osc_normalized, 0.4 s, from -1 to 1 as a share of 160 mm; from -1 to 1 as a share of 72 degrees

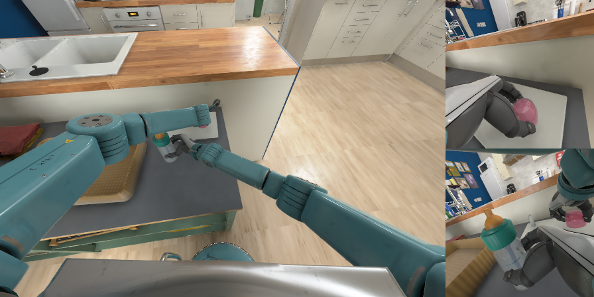R 522 233 61, -13 88 -45, 99 13 -2, 50, tips 16 13 124, 21 77 125, 6 78 125. L 705 120 48, 41 -25 -88, -53 -85 -1, 46, tips 15 -13 125, 22 -74 125, 4 -74 125. Base. Camera 170 1 561, 58 1 -81, 2 -100 0

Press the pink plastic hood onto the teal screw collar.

[0.000, 0.000, 0.000, 0.000, 0.000, 0.000, 0.27, 0.000, 0.000, 0.000, 0.000, 0.000, 0.000, 0.000, 0.000, 0.000, -0.324, 0.204, 0.406, 0.002, 0.001, -0.056, 0.35, 0.000, 0.000, 0.000, 0.000, 0.000, 0.000, 0.000, 0.000, 0.000, 0.000, 0.000, 0.000]
